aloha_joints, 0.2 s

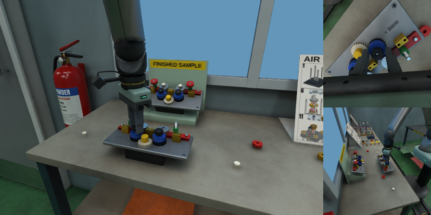R joints 3 29 16 112 -12 40 -121, 504 75 92, 0 0 -100, 64 77 0, 31. Torso joints 505. Base. Camera 92 -137 345, 87 29 -39, 31 -95 -1
[0.060, 0.514, 0.272, 1.961, -0.210, 0.697, -2.113, 0.29, 0.505, 0.000, 0.000, 0.000]

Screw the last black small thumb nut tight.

[0.155, 0.532, 0.392, 1.962, -0.308, 0.707, -2.488, 0.29, 0.505, 0.000, 0.000, 0.000]
